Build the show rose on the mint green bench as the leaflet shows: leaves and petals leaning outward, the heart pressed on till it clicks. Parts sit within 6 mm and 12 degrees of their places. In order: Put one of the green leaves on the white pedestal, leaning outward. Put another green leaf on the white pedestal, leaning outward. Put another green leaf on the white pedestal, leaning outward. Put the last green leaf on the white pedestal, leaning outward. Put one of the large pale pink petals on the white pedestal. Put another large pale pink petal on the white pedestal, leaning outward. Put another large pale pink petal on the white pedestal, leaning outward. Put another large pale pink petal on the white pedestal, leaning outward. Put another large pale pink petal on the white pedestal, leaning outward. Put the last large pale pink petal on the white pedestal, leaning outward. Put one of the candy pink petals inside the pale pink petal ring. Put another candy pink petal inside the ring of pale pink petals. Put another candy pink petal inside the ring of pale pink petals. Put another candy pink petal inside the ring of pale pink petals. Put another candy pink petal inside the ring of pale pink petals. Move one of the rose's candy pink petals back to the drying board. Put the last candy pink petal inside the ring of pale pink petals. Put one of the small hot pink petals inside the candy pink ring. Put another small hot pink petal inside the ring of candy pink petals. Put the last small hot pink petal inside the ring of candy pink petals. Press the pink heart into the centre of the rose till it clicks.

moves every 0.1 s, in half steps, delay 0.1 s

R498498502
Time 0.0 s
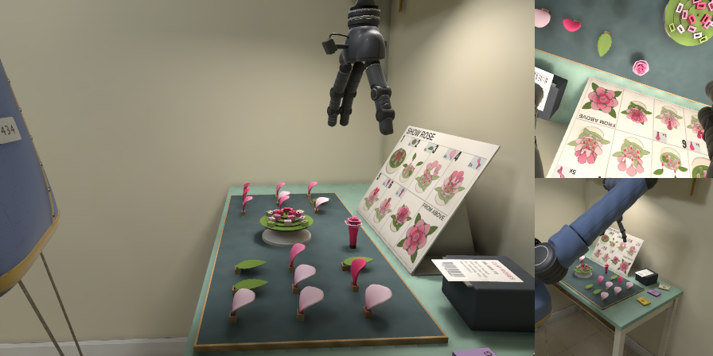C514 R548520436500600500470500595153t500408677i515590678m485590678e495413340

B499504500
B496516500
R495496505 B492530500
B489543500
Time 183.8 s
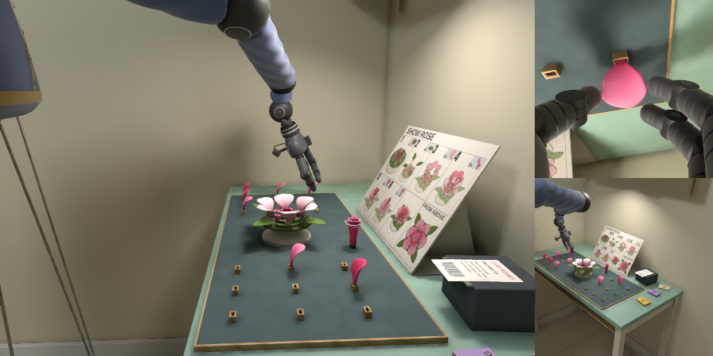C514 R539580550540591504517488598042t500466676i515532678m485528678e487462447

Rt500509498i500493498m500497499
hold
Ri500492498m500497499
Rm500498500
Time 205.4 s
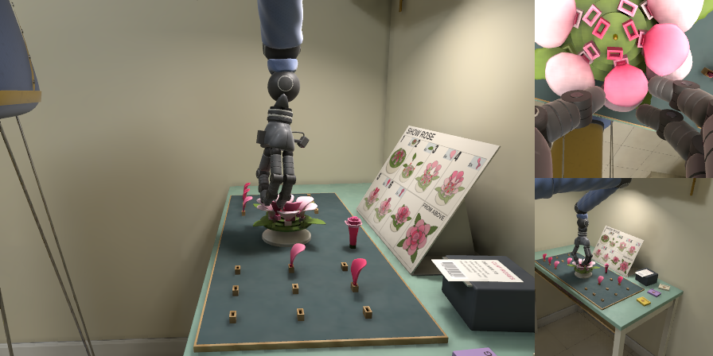C514 R501566459486597483539490408035t500471676i515532678m485524677e503418387

Rt500502500i500497500
Rt500499500i500501500m500501500
Rt500498500i500502500m500502500
Rt500497500i500503500m500503500
R498496500m500503500
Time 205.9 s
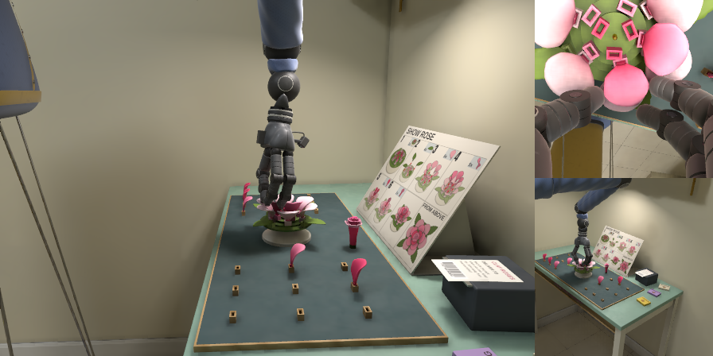C514 R502566459486597483539490408038t500469677i515534679m485524677e503418387

R498494500i500501500
R496488501t500499500i500498500m500505501
R495476503500504500500i500497500
R496466507500514500500m500504501
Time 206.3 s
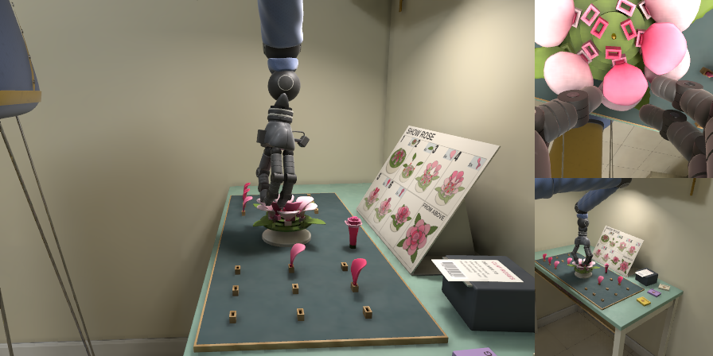C514 R501565459486597483539490408042t500467677i515535679m485527677e503418387

R493462521500544500500m500503501
R489466534500572500500
R487480540500588500500e502534464
R485492540502592500500e499546459
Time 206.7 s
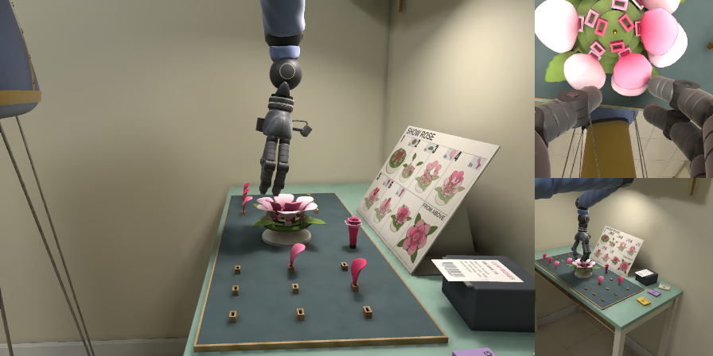C514 R500558463481598488510490401043t500467677i515533679m485532678e503418382

R485498542502592500500e500550453
R485498542502594500500e498550453
R483496541502592500500
R481500541500592500500
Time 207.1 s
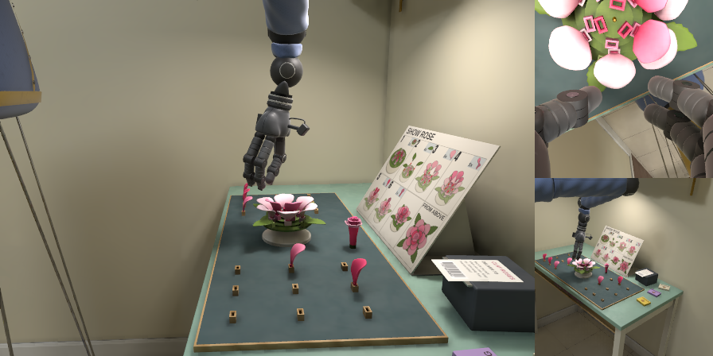C514 R498557472478598503444490418044t500467677i515533679m485532678e503427373

R483498541500592498500
R483500541502592498500
R481498541502590500500e496538483
R483498541500588500500
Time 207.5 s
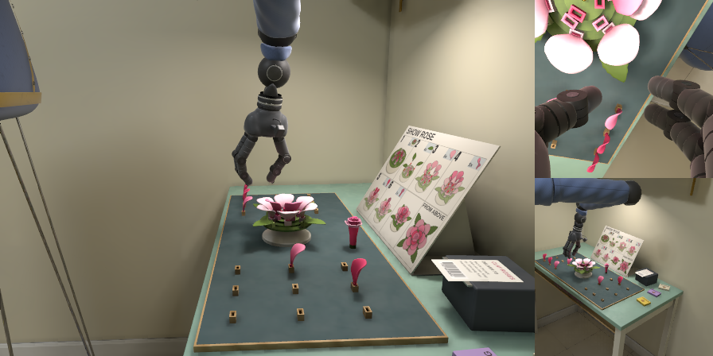C514 R495558481486598516404491472044t500467677i515533679m485532678e502437366

R483498541500586498500
R481500541500584498500
R481498539500584498500
R483498539500580498500
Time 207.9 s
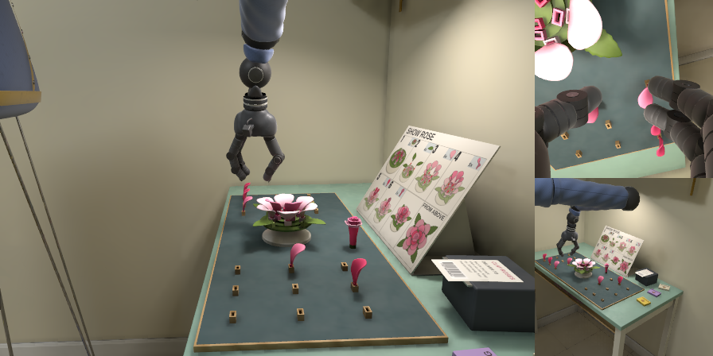C514 R492558490499598522407491536044t500467677i515533679m485532678e502444369

R483498539500580500500
R483496541500582500500
R483498539498580498500
R485500540498580498500
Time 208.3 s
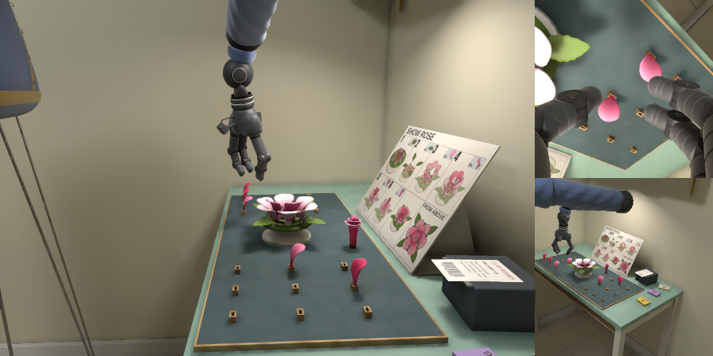C514 R490558498511598519444491582044t500467677i515533679m485532678e502449381

R485504540498580498500
R484522537498578500500e495490599
R486544536498572500500e496456607
R493552525500548498500e494454585
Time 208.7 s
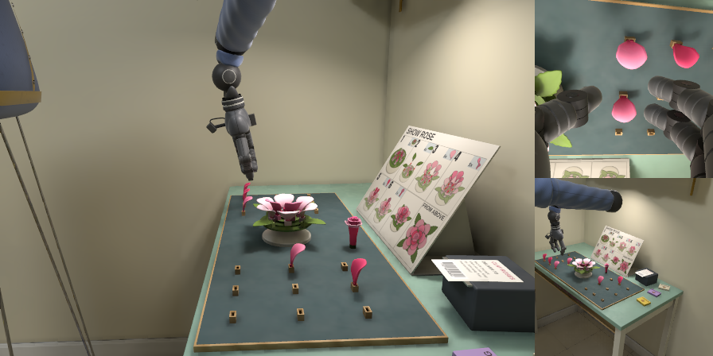C514 R487560506519598508500491600044t500467677i515533679m485532678e502451401

R496550509500518498500e494476546
R496534499e498484520
R498518498e500482510
R498506500
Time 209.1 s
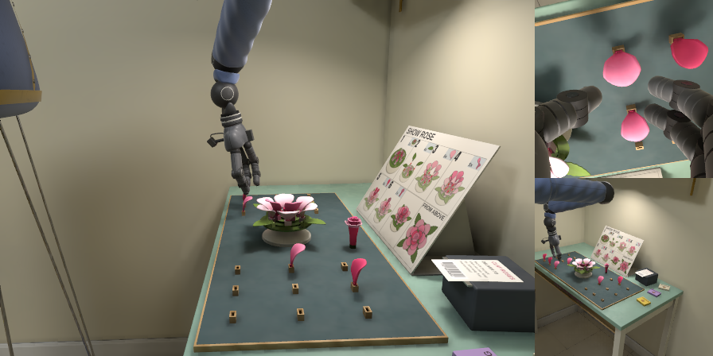C514 R486571509522598504521492597044t500467677i515533679m485532678e501443414

hold
hold
hold
R498504500t500498500i500501500m500502500
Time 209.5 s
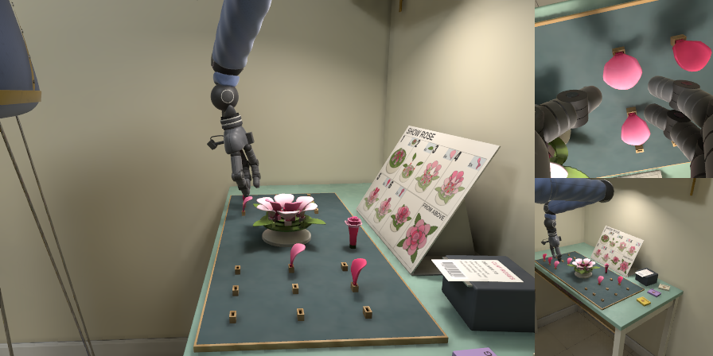C514 R486572509521598504521491597044t500467677i515533679m485532678e501442415

R498512500500500502500t500497500i500502500
R498522500m500502500
R498526500
R498524502
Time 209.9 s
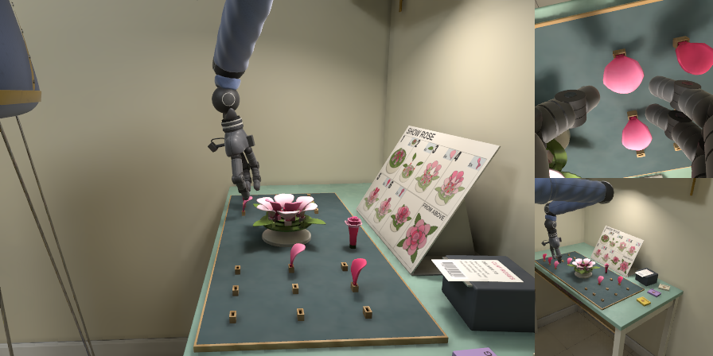C514 R486575509520598504521492597048t500464677i515534679m485534678e501444415

R498518502
R498512502
R498506502
hold
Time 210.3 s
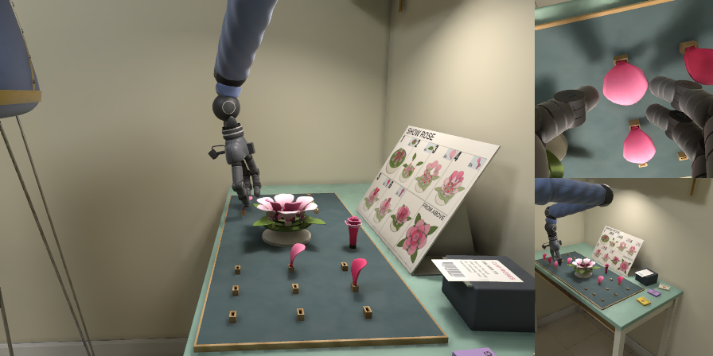C514 R486580509520598504521492597048t500464677i515535679m485534678e500448415

hold
hold
Rt500506500i500494500m500495500
R496498499
Ri500494500m500495500
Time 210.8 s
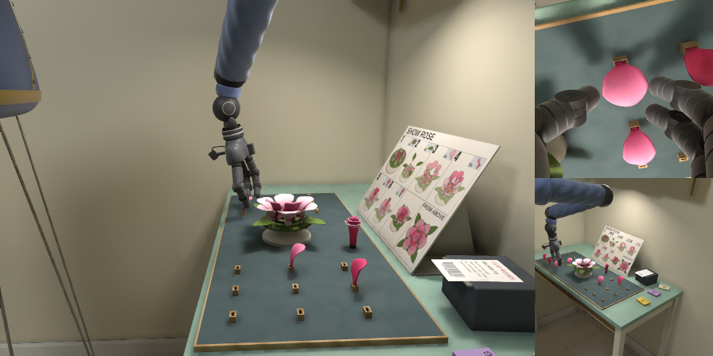C514 R486580509520598504521492597044t500466677i515532679m485532678e500448415

Rt500501499i500498499m500499499
Rt500504498i500495498m500498499
Rt500507498i500493498m500497499
Rt500509498i500492498m500495499
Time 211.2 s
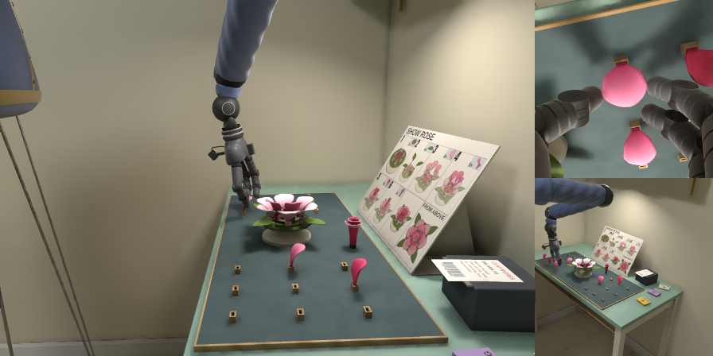C514 R486580509520598504521492597040t500468676i515531678m485529677e500448415

hold
Ri500491498
hold
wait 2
R493494503497502495500
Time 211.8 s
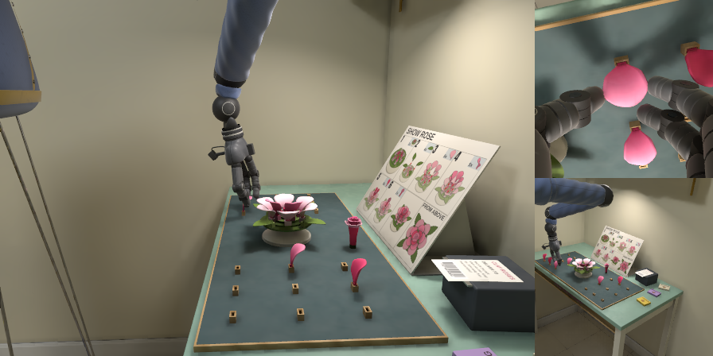C514 R486580509520598504521492597036t500470676i515532678m485525677e500448415

R491492504494504491500
R492486507e496484530
R497478503498498498500e500480508
R498464500500488500500
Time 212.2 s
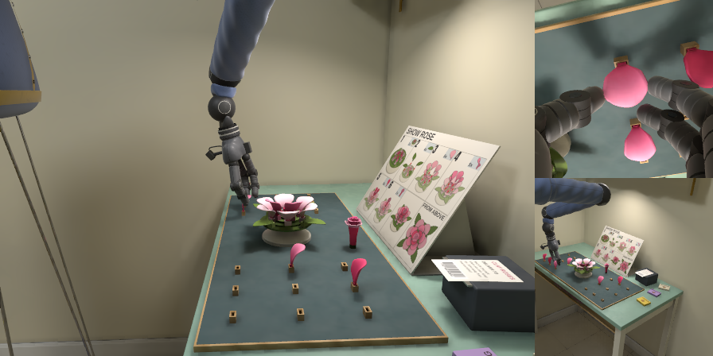C514 R485579509524597501523493597036t500470676i515532678m485525677e499446420

R498450500500476502500
R498428500500468502500
R498410500498464502500
R502400492497462503500
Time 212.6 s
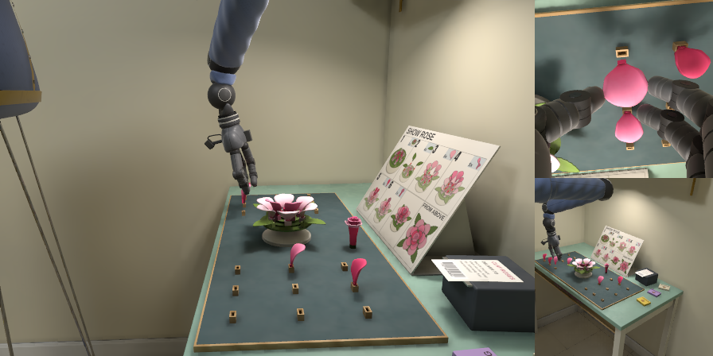C514 R485568509523597505507493600036t500470676i515532678m485525677e501438415

R509402477497462503500e509424437
R524436446499464504500e510442406
R538470416497462503500
R546492399497462503500
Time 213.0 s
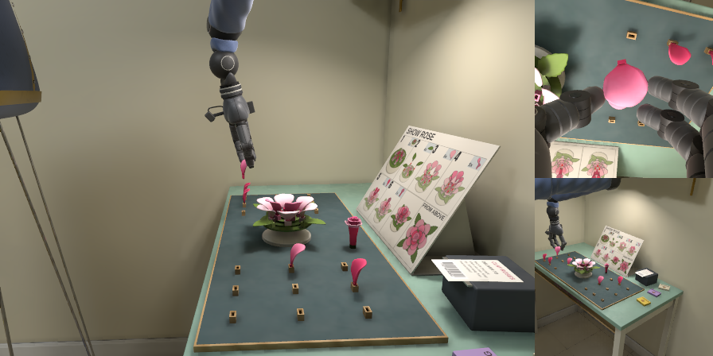C514 R488550503520597510479494598036t500470676i515532678m485525677e503423402

R546496401497464503500e499492369
R540498408497464503500e494492384
R533498421497462503500e489490396
R522498443497462503500
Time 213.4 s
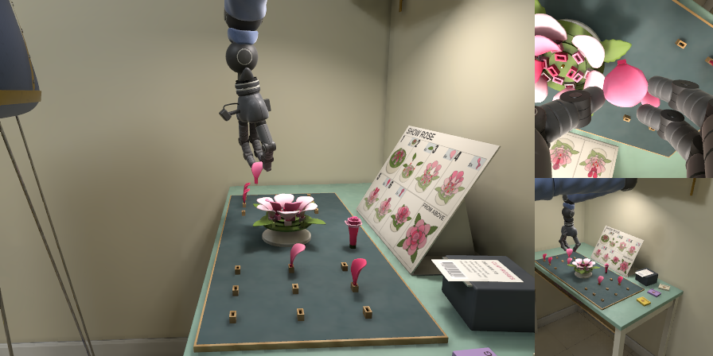C514 R498549482515598513453495588036t500470676i515532678m485524677e503420375

R515496466497462503500
R507496487498452502500
R501500496498440500500e496490479
R500498500500428500500
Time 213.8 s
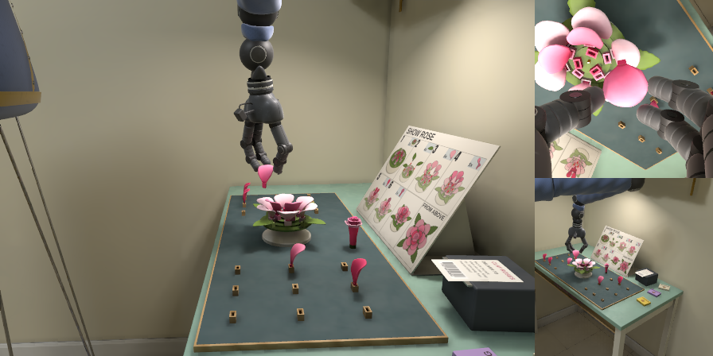C514 R501549474508599515428495569036t500470676i515532678m485524677e501419364

R500496500500420500500
R500498500500416500500e499486504
R500498502500414500500
R499496504500414500500e501476523
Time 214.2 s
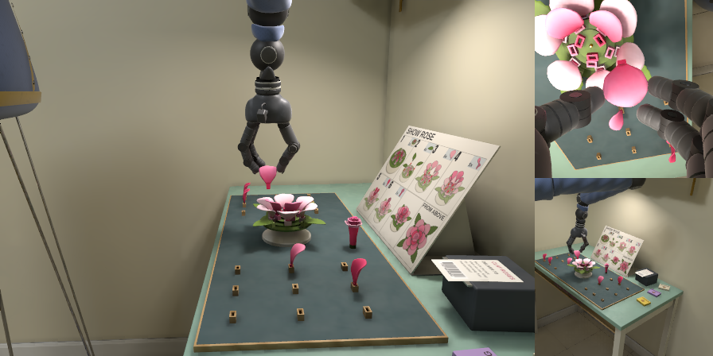C514 R502549473499599517402496518036t500470676i515532678m485524677e501415363

R498498502500414500500
R499494504500424500500
R500498502500434500500e502482539
R500504502500452500500
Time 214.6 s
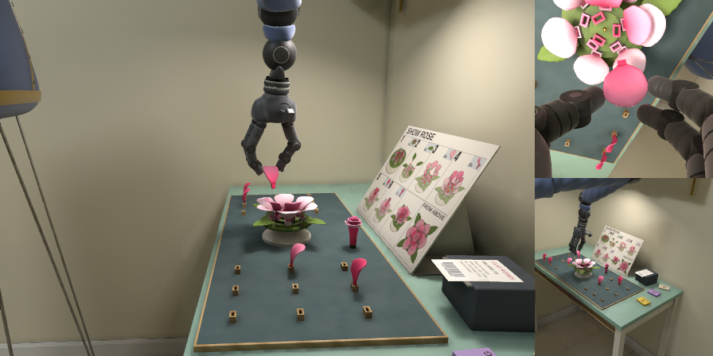C514 R502549474489598513410495457036t500470676i515532678m485524677e501410369

R498510502500468500500
R498508500500484500500
R498502500
hold
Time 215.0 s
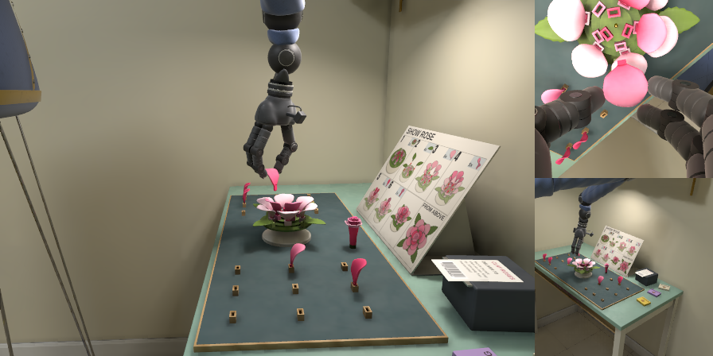C514 R502551474485598510424495435036t500470676i515532678m485524677e501408374

hold
R498504502
R498514502
R498526502
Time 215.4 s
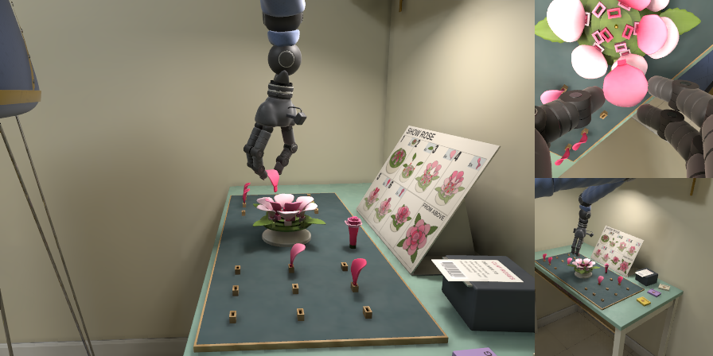C514 R502552473485598510424495435036t500470676i515532678m485524677e501408374

R498536502
R498538502
R498532502e503520515
R498520502e502512511
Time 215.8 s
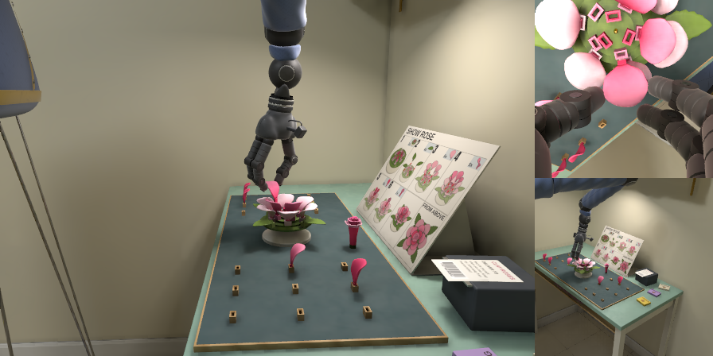C514 R502560473485598510424495435036t500470676i515532678m485524677e502414375

R496514501e502514502
R496512501500500498500
R496512501
R498510502
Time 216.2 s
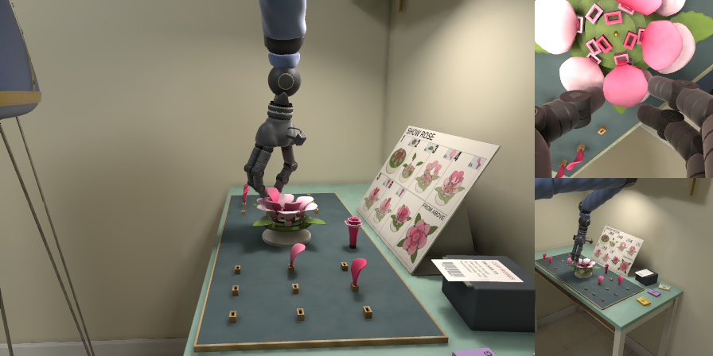C514 R502564474486598510424496435036t500470676i515532678m485524677e502416377

R498510500
R500506500502500502500
R500502500
hold
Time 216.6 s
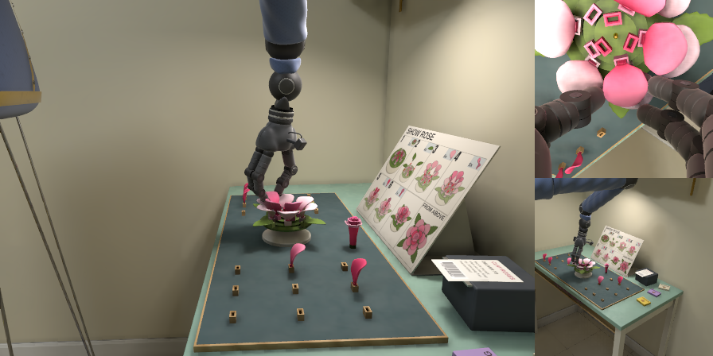C514 R502566473485598511424495435036t500470676i515532678m485524677e503418377

R498498502
hold
hold
R496498501t500504499i500492498
R496498499t500501500i500497500
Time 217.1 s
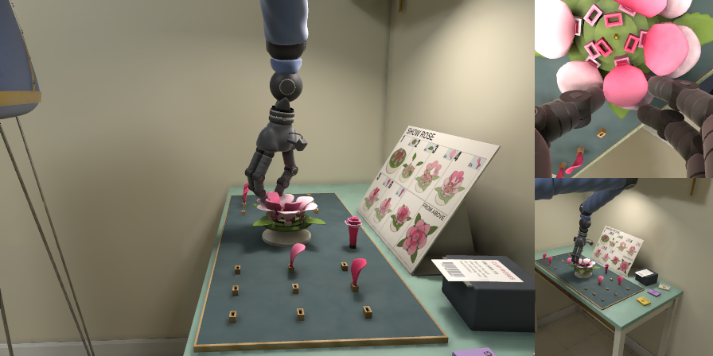C514 R502566473485598511424495435036t500470676i515532678m485524677e503418376

Rt500499500i500501500m500501500
Rt500498500i500502500m500502500
Ri500502500m500503500
hold
R498492502
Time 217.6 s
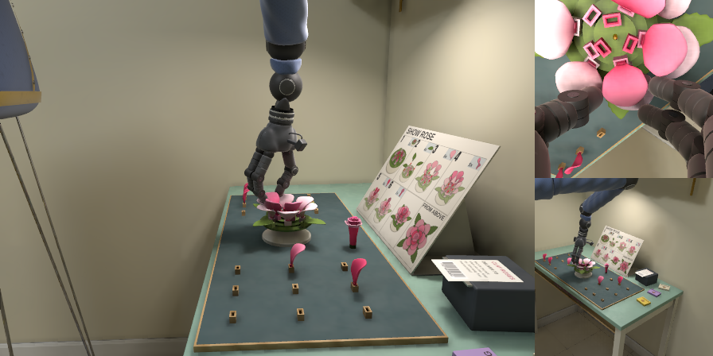C514 R502566473485598511424495435040t500467676i515534679m485526677e503418376

R498486502i500499500m500503500
R497474503500504500500t500499500m500504501
R500464510500516500500m500504501
R505462526500546500500
